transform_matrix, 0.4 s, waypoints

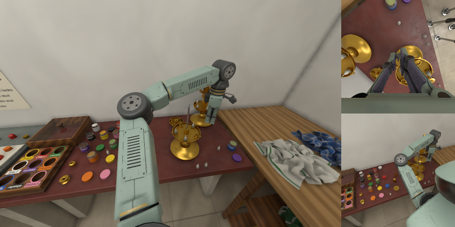R 595 -389 203, 0 0 -100, -75 66 0, 10. Base. Camera 238 -32 566, 76 -29 -58, -36 -93 0
matrix: -0.662 -0.750 -0.001 0.595 -0.750 0.662 -0.002 -0.389 0.002 -0.001 -1.000 0.203; gripper: 0.010
base: 0.000 0.000 0.000

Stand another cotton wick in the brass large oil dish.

matrix: -0.659 -0.752 0.002 0.662 -0.752 0.659 -0.002 -0.324 0.000 -0.002 -1.000 0.234; gripper: 0.009
